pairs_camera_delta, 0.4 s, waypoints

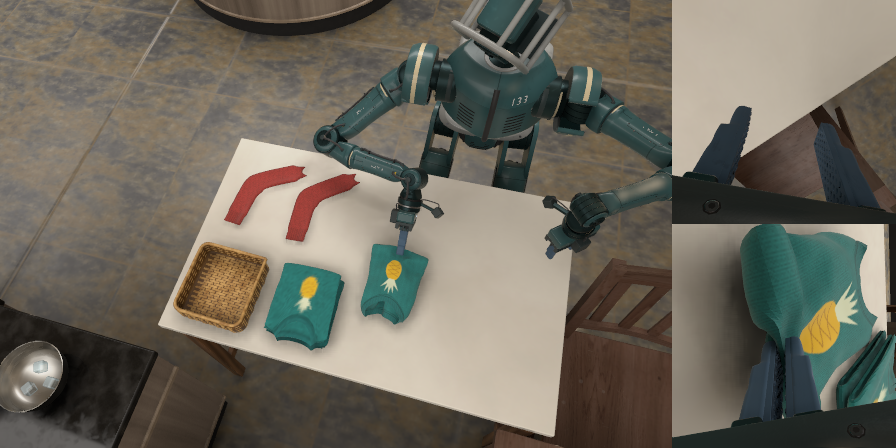R 185 75 1478, -15 96 25, -25 21 -95, 5. L 572 65 1318, 9 46 89, 91 -39 12, 50. Base. Camera 1407, -8 -46 -88

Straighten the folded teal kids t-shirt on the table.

R: position x=+11 y=-21 z=+26 rotation rx=+0.9 ry=+0.1 rz=-0.3 grip=-5 | L: position x=+0 y=+0 z=+0 | base forward=+0 left=+0 turn_left=+0.0
